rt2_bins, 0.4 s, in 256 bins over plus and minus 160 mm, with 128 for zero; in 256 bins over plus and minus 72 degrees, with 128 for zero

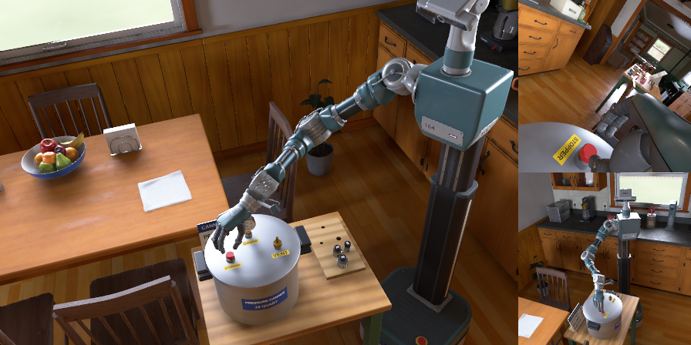R 714 -294 992, 34 4 -94, 92 -19 33, 32, tips 15 23 124, 23 70 125, 6 70 125, -10 40 66, -21 39 59. Base. Camera 1223 571 2089, -47 -62 -63, -75 66 -9

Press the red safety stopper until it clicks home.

0 127 128 128 128 128 128 171 128 128 128 128 128 128 128 128 128 128 128 128 128 128 128 128 128 128
